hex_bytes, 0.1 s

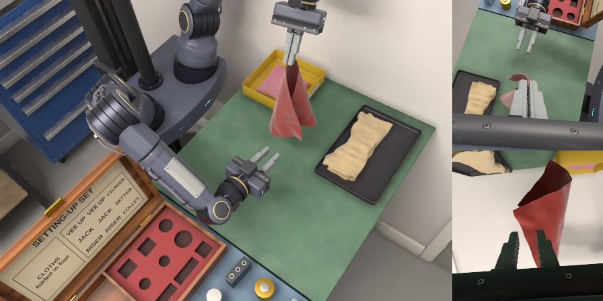R 23 909 583, 65 14 75, -76 0 65, 24. L 78 697 714, -24 85 -46, -89 -1 46, 2. Camera 1091, -9 83 55, 99 10 0

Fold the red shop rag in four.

800800800800800800C9481280A8117DC873828FFF
